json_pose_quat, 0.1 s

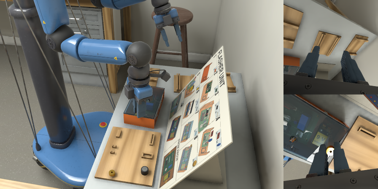R 409 -343 64, 0 0 -100, 58 -81 0, 16. L 488 19 154, 39 -19 -90, 89 32 32, 46. Base. Camera 542 -1037 695, -14 77 -62, 98 18 0
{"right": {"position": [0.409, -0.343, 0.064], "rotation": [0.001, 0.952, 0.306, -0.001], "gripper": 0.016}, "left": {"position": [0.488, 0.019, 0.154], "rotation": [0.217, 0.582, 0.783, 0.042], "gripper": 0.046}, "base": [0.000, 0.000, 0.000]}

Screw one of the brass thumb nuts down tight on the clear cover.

{"right": {"position": [0.410, -0.343, 0.066], "gripper": 0.027}, "left": {"position": [0.489, 0.018, 0.154]}}
